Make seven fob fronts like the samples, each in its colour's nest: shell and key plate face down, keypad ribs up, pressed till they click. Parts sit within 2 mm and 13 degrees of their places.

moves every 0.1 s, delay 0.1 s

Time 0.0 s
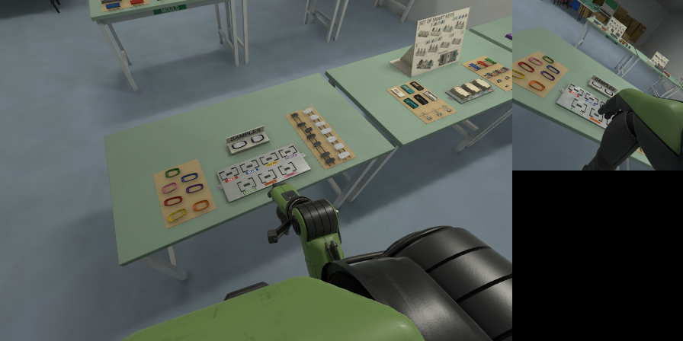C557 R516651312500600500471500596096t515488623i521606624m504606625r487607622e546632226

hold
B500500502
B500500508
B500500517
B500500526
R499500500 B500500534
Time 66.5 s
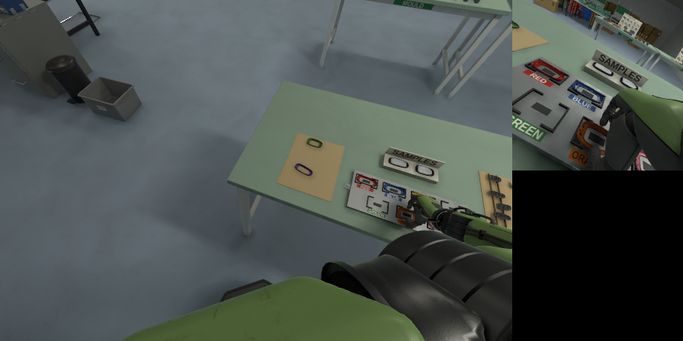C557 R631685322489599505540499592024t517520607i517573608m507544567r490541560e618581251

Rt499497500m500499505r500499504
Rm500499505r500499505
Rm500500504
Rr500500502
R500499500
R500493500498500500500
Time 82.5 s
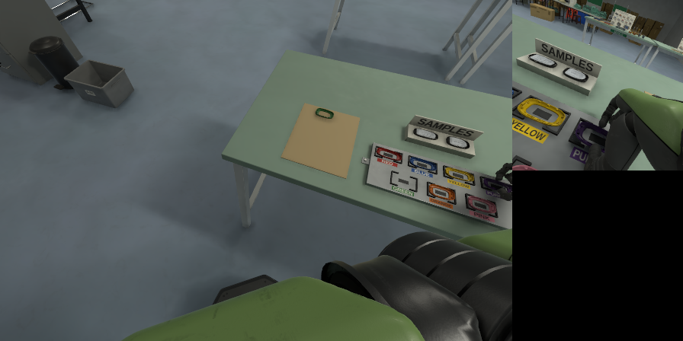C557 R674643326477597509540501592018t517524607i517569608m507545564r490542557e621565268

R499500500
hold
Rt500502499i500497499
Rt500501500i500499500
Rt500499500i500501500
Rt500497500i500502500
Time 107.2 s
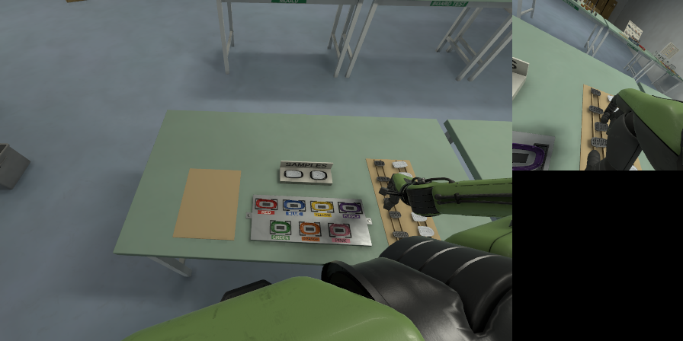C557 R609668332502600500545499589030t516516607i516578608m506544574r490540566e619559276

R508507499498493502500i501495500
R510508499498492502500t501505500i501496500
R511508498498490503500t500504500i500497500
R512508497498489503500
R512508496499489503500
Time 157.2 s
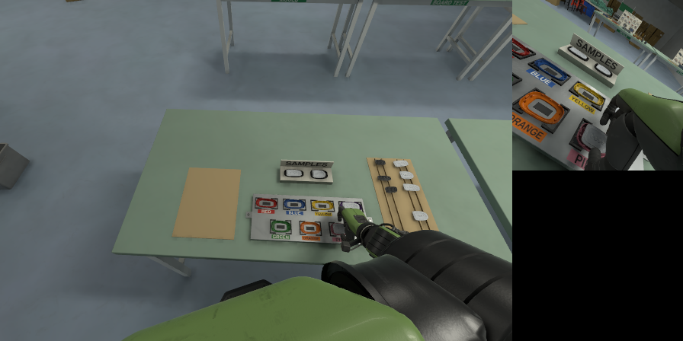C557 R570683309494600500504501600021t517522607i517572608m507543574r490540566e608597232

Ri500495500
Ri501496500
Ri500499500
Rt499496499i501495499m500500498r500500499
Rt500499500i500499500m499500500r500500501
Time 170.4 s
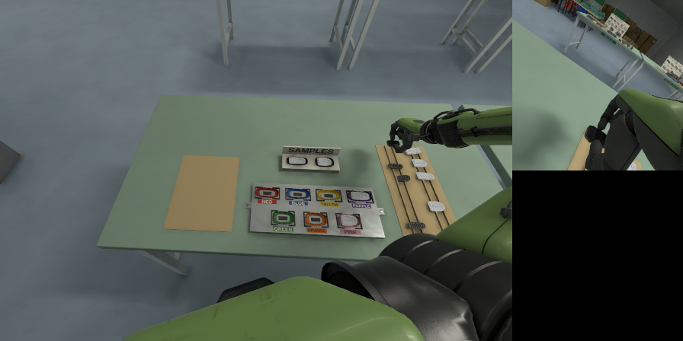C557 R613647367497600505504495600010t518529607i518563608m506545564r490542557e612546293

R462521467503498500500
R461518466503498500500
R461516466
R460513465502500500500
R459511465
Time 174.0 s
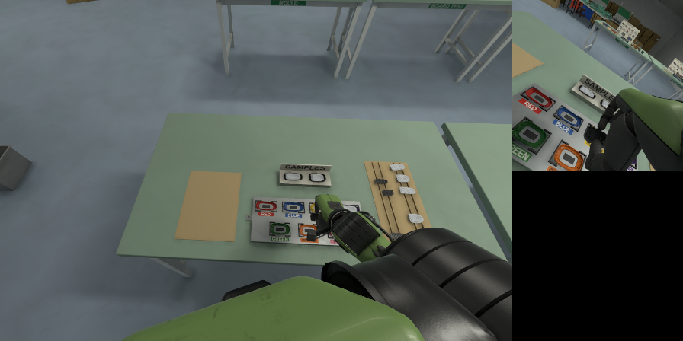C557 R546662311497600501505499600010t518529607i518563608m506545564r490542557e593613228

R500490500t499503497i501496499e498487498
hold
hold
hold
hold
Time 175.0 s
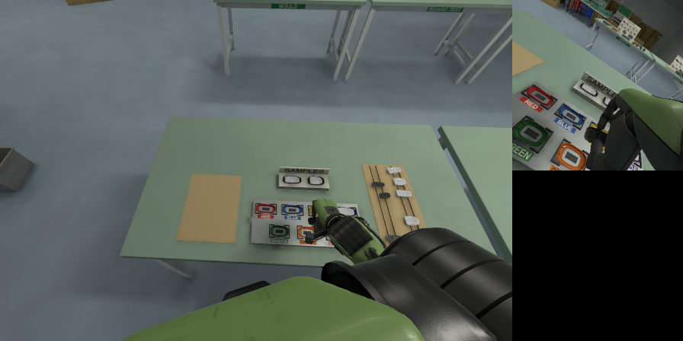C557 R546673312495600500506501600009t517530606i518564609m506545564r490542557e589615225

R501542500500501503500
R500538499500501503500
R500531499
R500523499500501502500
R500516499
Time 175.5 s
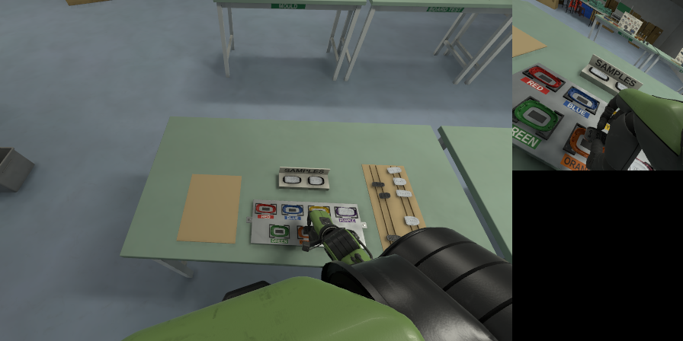C557 R546693311490599500507501600009t517530606i518564609m506545564r490542557e579621223

R500508500
hold
R500500500t500502499i500494497
hold
hold
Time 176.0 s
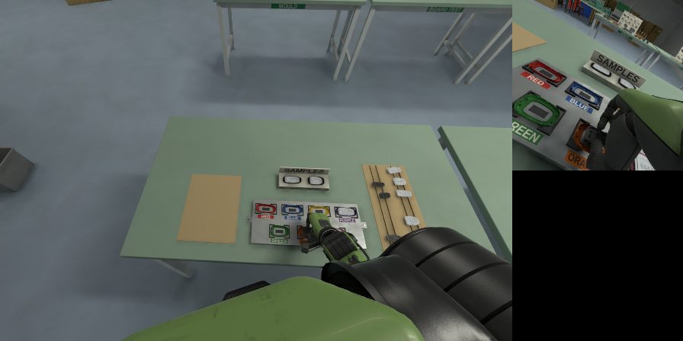C557 R546696311489599500507501600009t517530606i518564609m506545564r490542557e577622223

R500501500
R500503500
R500503500
R500502500
hold
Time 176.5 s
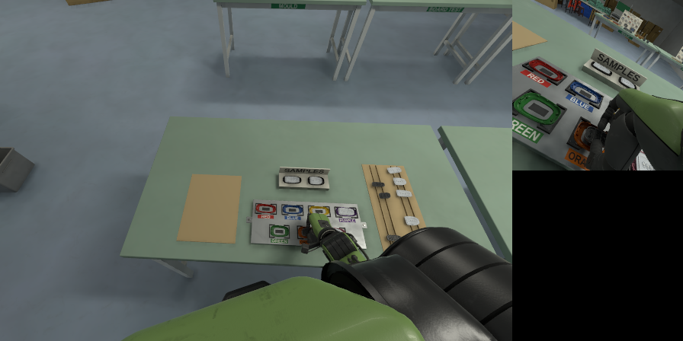C557 R546697311489599500507501600009t517530606i518564609m506545564r490542557e577622223

R499501500
hold
R500500500
hold
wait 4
R500499499502502504500
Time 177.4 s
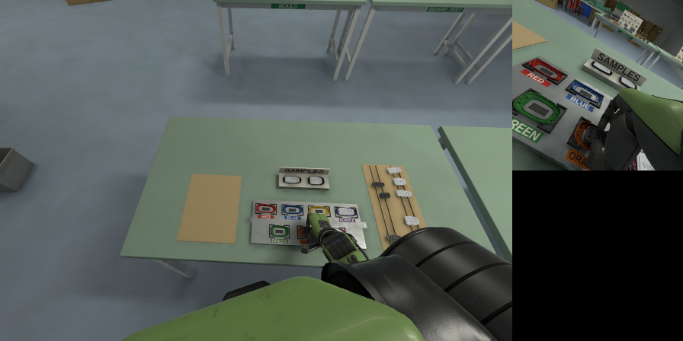C557 R546697311489599500507501600009t517530606i518564609m506545564r490542557e577622223

R500499498504504508500
R501500498503503506500
R500500499
hold
hold
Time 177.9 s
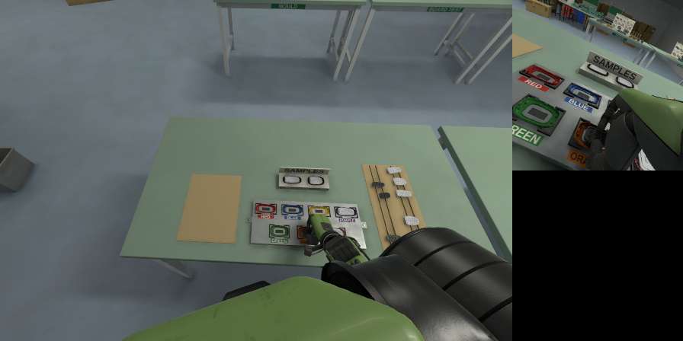C557 R546697311482598504511498599009t517530606i518564609m506545564r490542557e578621222

hold
hold
R501500501501499499500
hold
R500500501
hold
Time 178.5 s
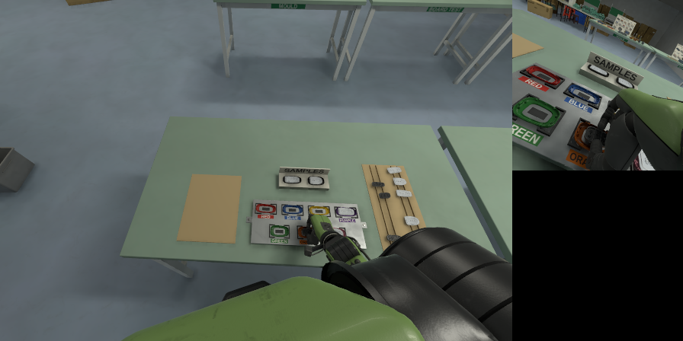C557 R546697311482598505510497599009t517530606i518564609m506545564r490542557e578621222

hold
Rt500501499i501495497
Rt500501500i500498499
Rt500499500i500501500
Rt500498500i500503500
Rt499496500i499504500
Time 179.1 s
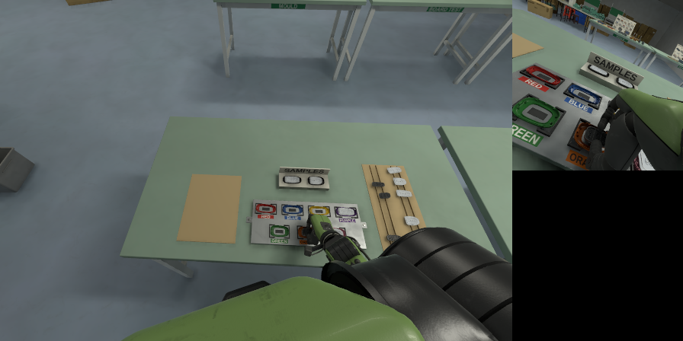C557 R546697311482598505510497599010t517529607i518563608m506545564r490542557e578621222

Rt499496500i499506500m500499503r500499503
Rt500497500m500499506r500499505
Ri500502500m500499507r500498506
R500499500m500500506r500499506
R500493500500500500500m500500504
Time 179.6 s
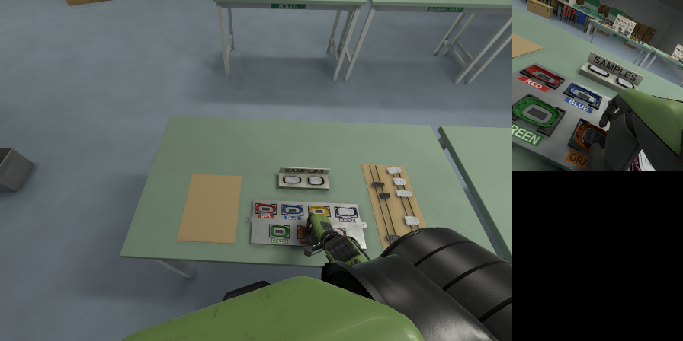C557 R546697311482598505510497599017t517525607i517570608m506543570r490541562e578621222

R500488500
R500491500
Rm500500501r500500501
hold
hold
R510500500t499493500i499506499
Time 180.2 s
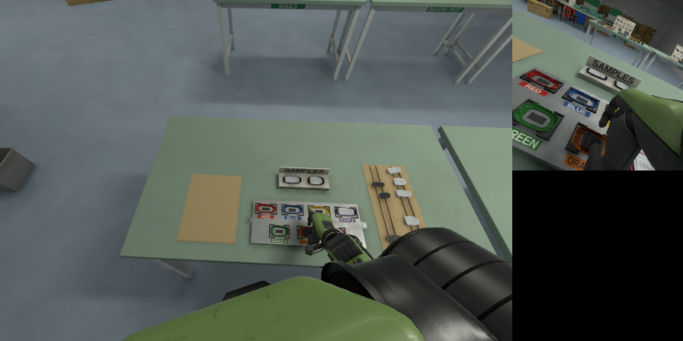C557 R546694311482598505510497599017t517525607i517569608m506543574r490540566e580619221

R523500500501500499500
R535501501502499499500
R542501503502499499500
R548500505501499499500
R551499506501498499500
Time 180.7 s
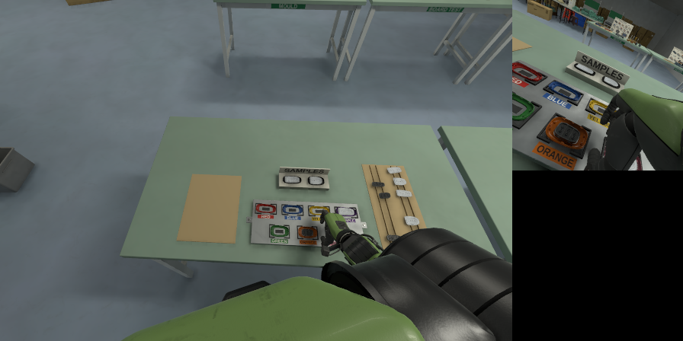C557 R560694311484598506509495599027t516518607i516575607m506543574r490540566e592612225

R553498506500498499500
R553497507500498499500
R552495508499498499500
R551493508499498499500
R551490509499498500500
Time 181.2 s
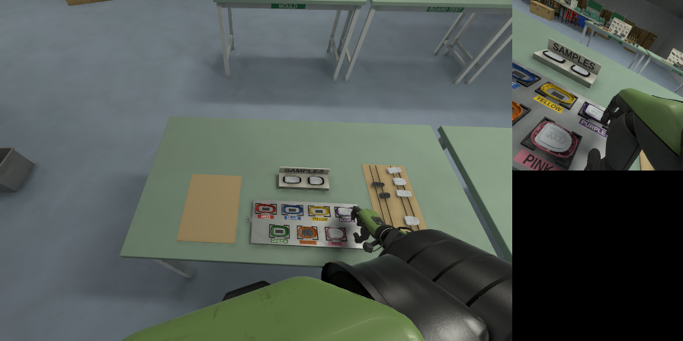C557 R588692314485599506506495600027t516518607i516575607m506543574r490540566e610595237

R551488509498499500500
R550487508498499499500
R550485508498499499500
R550482508498499499500
R548479508497500499500
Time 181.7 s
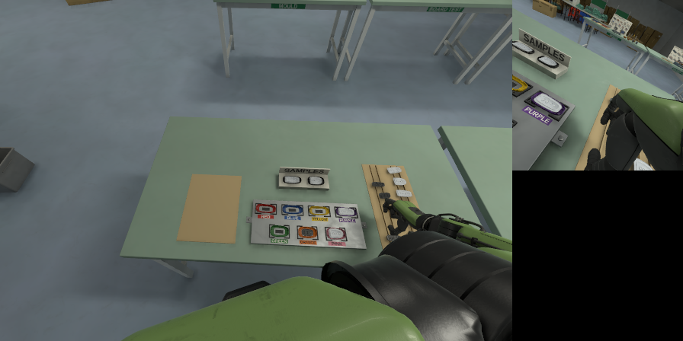C557 R615686318485599502503498600027t516518607i516575607m506543574r490540566e618581249

R546478507497500499500
R543477506498500499500
R537479504498500499500
R528482503498501499500
R515490502
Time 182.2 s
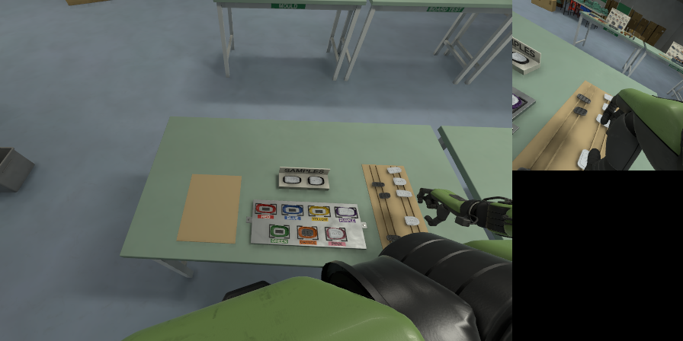C557 R639674321486599498502503600027t516518607i516575607m506543574r490540566e621571259

hold
R500500500
hold
hold
R500504500e500504500
R500511500e500511500
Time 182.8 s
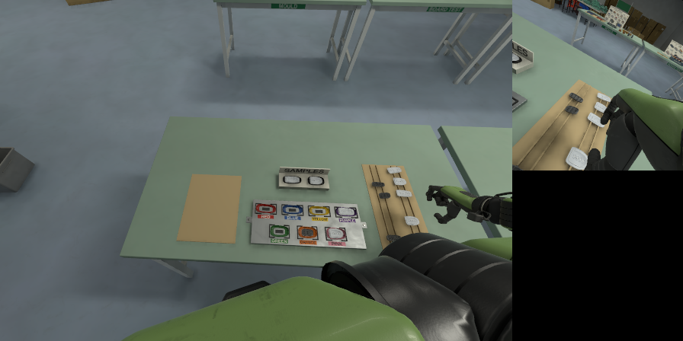C557 R643671322487599497503504600027t516518607i516575607m506543574r490540566e621570261

R500519500e500519499
R500526500e500524498
R500528500e500526497
R500527501e500525498
R500524501e500523499
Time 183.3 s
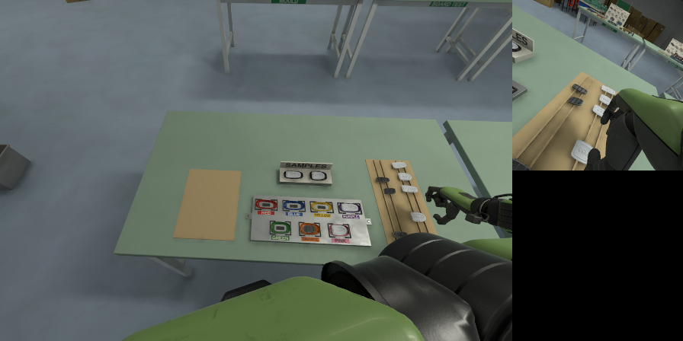C557 R643672321487599498504503600027t516518607i516575607m506543574r490540566e621569260

R501523501e500522500
R501524501e500522500
R501522501e500521501
R501515501e500516503
R500506501e500507503
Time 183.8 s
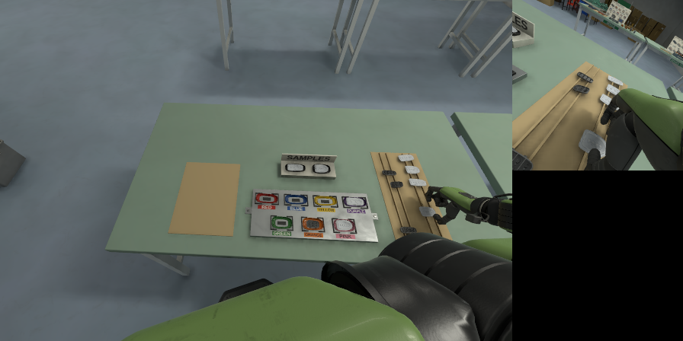C557 R643672321487599497503503600027t516518607i516575607m506543574r490540566e621569260

Re500501501
hold
hold
hold
R501506499501500497500
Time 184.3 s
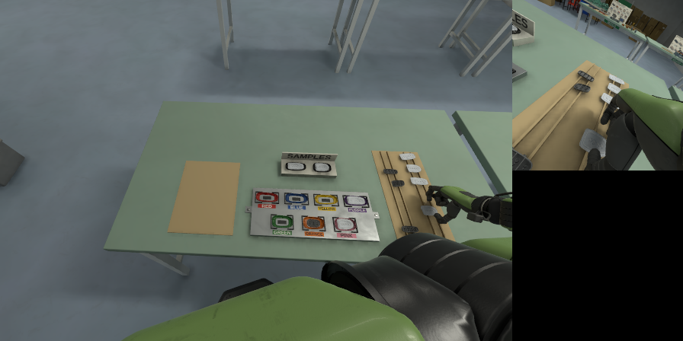C557 R643671322487599497503504600027t516518607i516575607m506543574r490540566e621570261

R501511499503500494500
R500511499503500494500
R500508499501500495500
R499505500500500497500
R499504500500500498500
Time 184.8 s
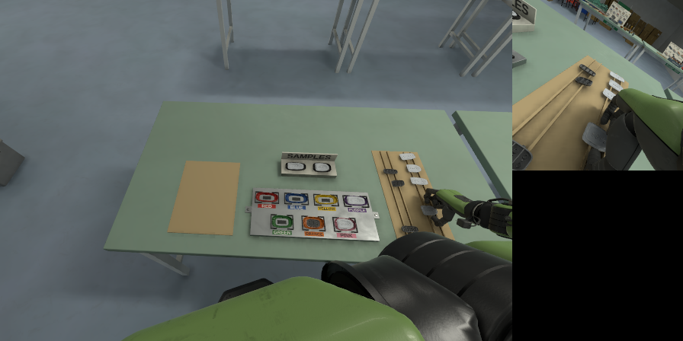C557 R644676321495600500503500600027t516518607i516575607m506543574r490540566e620573258

R500502500
Ri500501501
hold
Rt500501500i500502502
Rt500505500i500497502
Rt501510500i501493501
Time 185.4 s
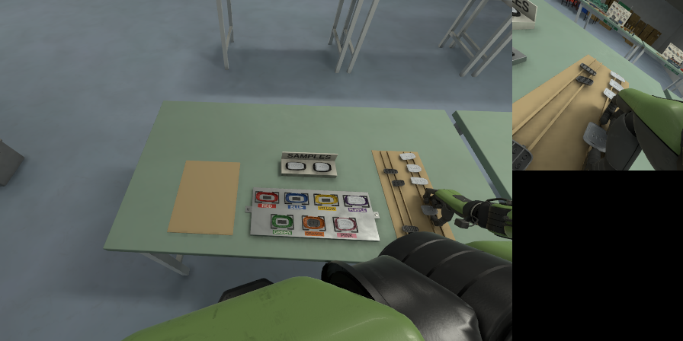C557 R644676322497600500503500600026t516518607i517575607m506543574r490540566e621573258

Rt500503499i500498500m500500499r500500499
Rt500502499i500497499m500500497r500500497
Rt500501499i500499500
Rm500500497r500500497
R500500499i500498501m500500497r500500497
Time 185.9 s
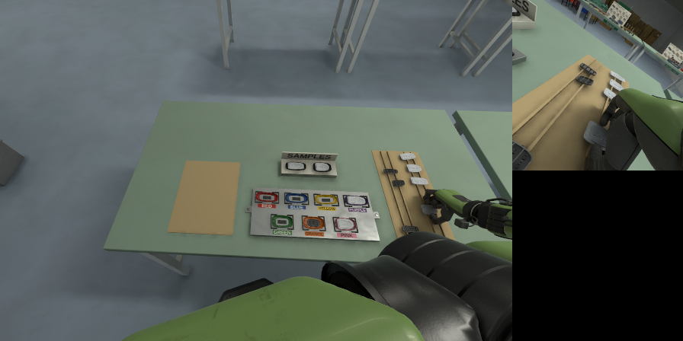C557 R644676322497600500503500600017t517525606i517570606m506544572r490540564e620574258

R500494500498499502500t500502500i500497500m500500497
R500488501496498504500m500500497r500500497
R495487509497497503500t500503499i500497499m500500497r500500497
R488489518499497501500t501504499i501496499m500500497r500501498
R478491524501497500500r500501498
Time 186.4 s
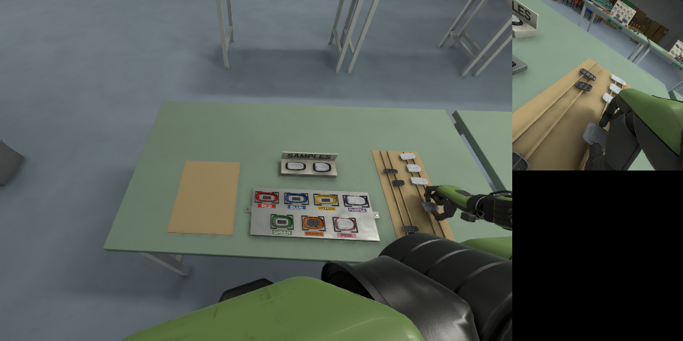C557 R642672324493600497500503600016t517525606i517569607m506544567r490540559e621569261

R468493526502496500500m500501498
R458497524502497499500t500504499r500501499
R452500520503498499500r500501499
R448501514504498499500
R447500509504498499500
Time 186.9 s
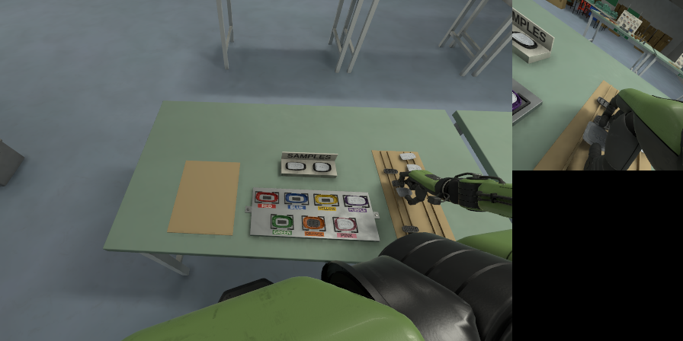C557 R622670336494600500495500600017t517525607i518569607m506545565r490542557e621566267

R447499503503499499500
R448499498503500499500
R449499492504500500500
R450499488503501500500
R451499483503502500500
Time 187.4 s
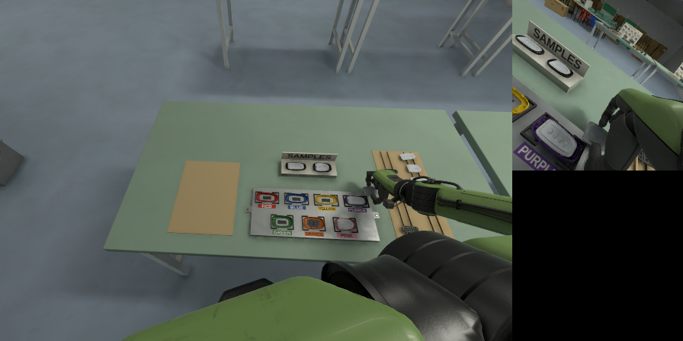C557 R594670336496600506494494600017t517525607i518569607m506545565r490542557e621570263

R452499479502502500500
R453499476501502501500
R454499474500503501500
R456499474499503501500
R458500476499503501500
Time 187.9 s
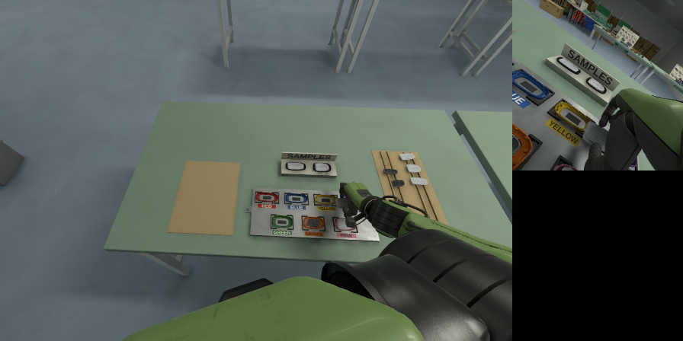C557 R569670324496600509499491600017t517525607i518569607m506545565r490542557e615588247

R462500477498503502500
R464500478497503502500
R470502482496502502500
R475504485496501501500
R482505488497501501500
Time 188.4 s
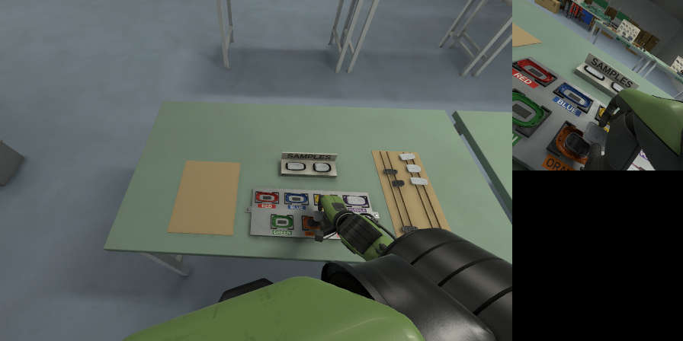C557 R550670314494600504504496600017t517525607i518569607m506545565r490542557e597609229

R487505491497501501500
R493503495
hold
hold
hold
hold
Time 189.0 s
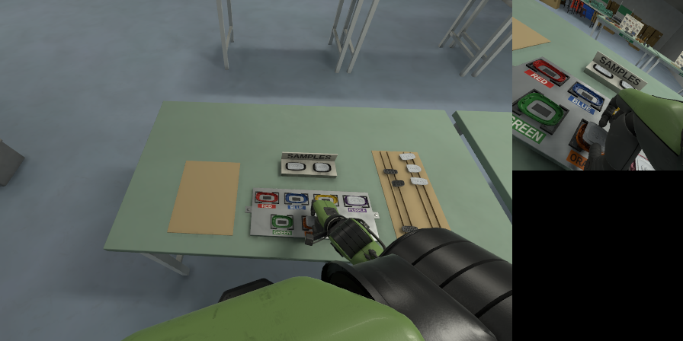C557 R545671311493600501505499600017t517525607i518569607m506545565r490542557e588615224

R500502499500500501500
R501503499
R501503499500500501500
R501502500
R500501500
hold
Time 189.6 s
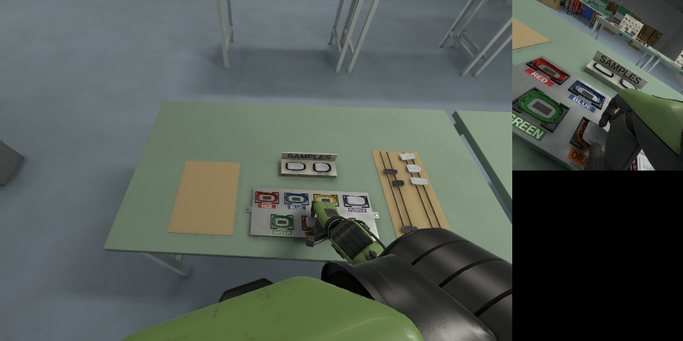C557 R545673311492600501505499600017t517525607i518569607m506545565r490542557e589615224

hold
R500500500
Rt500503499i500497499
Rt500501500i500499500
Rt500499500i500501500
Rt500498500i500502500
Rt500496500i500504500
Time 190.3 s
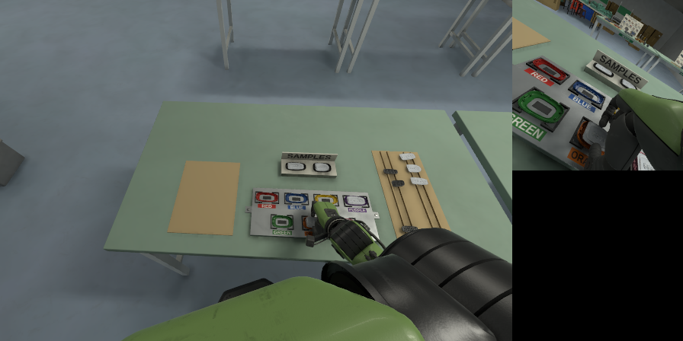C557 R545673311492600501505499600017t517525607i517569607m506545565r490542557e589615224

Rt499494500i499506500m500499504r500499503
Rm500500506r500499505
Rm500499507r500499505
R500499500500500500500m500500505r500499506
R500497500m500500504
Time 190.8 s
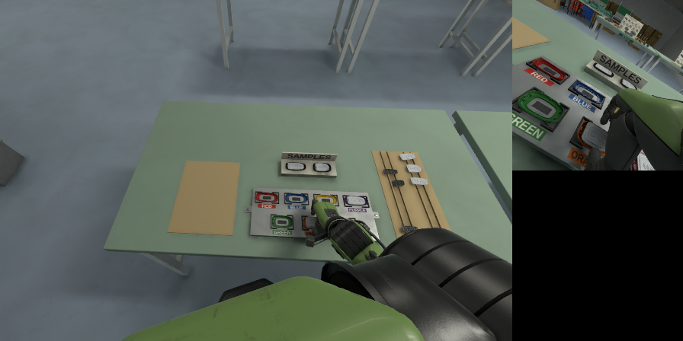C557 R546673311492600501505499600026t516519607i517575607m506544570r490541561e589615224

R500495500
R500496500
Rr500500501
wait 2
Rt501508500i501492501
Rt501512500i501488501
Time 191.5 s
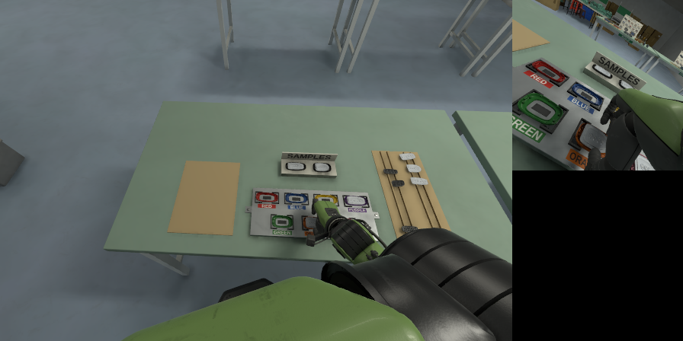C557 R546671311492600502506499600026t516518607i516575607m506544574r490540566e590614224

Ri501488500
Ri501494500
Ri501496500
Ri500499500
Rt500496499i501495498m500500499r500500498
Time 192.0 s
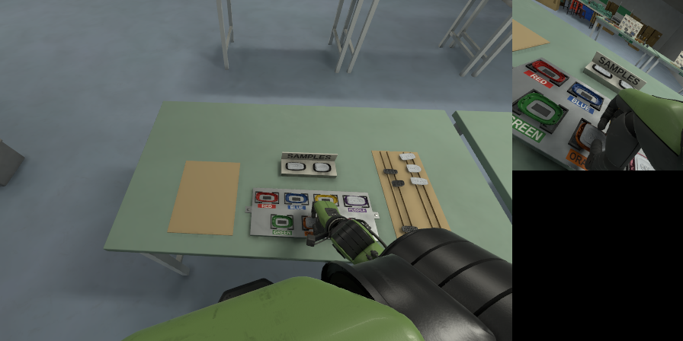C557 R546671311492600502506499600008t517530607i518563608m506544574r490540566e590614224

Rt500499500i500499500m500499500r499500500
Ri500499500r499500500
Rt501504499i500498499m500500499r500500499
Rt500503500i499500500m500500501r501500500
Rt500502499i500498499m500500499
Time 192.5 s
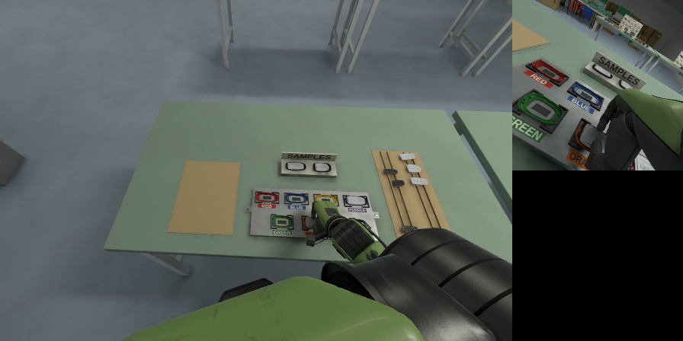C557 R546671311492600502506499600007t517530606i518560608m506543574r489540566e590614224

R500501500t500502501i500502501m500500501r500500501
R502503500499500499500t500501500
R502505501
R501506501
R500507500
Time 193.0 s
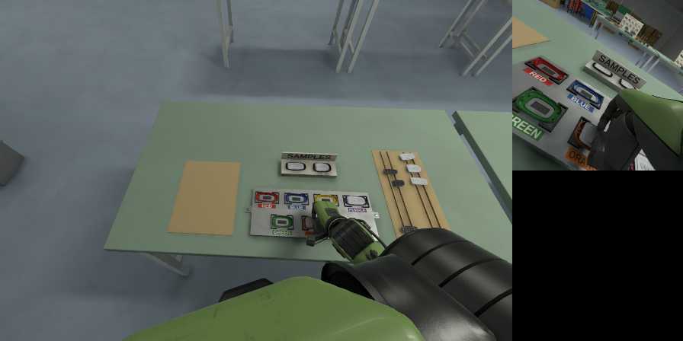C557 R546672311493600501506500600004t517533606i518561608m506543574r490540566e589614224

R501507500
R501507500t500500501
Ri499500501
R501503500
R501498500t501501501i500499501
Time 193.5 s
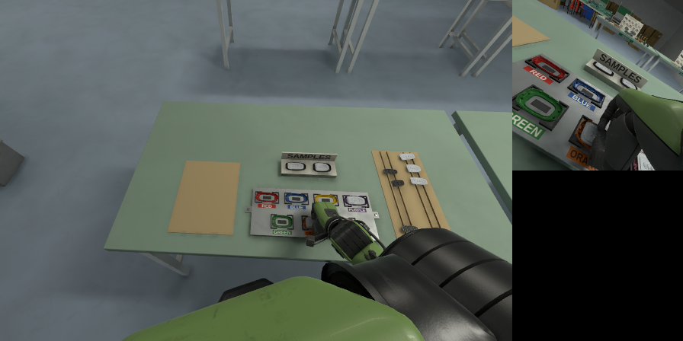C557 R546674311492600501505499600004t517533605i518561607m506543574r490540566e589615224

R501493500499501499500t501503499i500497499m500500497r500500497
R500488500
R499489500500500499500t500499500i500501500m500500501r500500501
hold
R500499500t500497502
